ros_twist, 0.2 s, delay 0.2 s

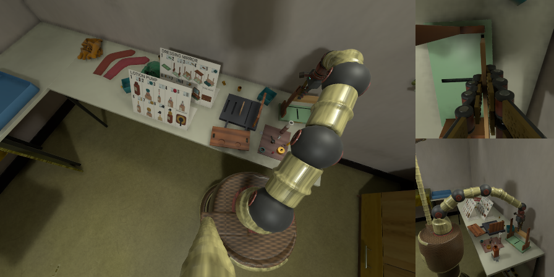R 707 -385 142, 1 1 -100, 99 -12 1, 4. Base. Head 2 67. Camera 40 187 986, 39 1 -92, 3 -100 0

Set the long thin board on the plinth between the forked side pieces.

twist: {linear: {x: -0.003, y: -0.003, z: -0.008}, angular: {x: 0.00, y: 0.00, z: 0.00}}
gripper: {position: 0.000}
cmd_vel: {linear: {x: 0.000, y: 0.000}, angular: {z: 0.00}}
head: {pan: 0.00, tilt: 0.00}
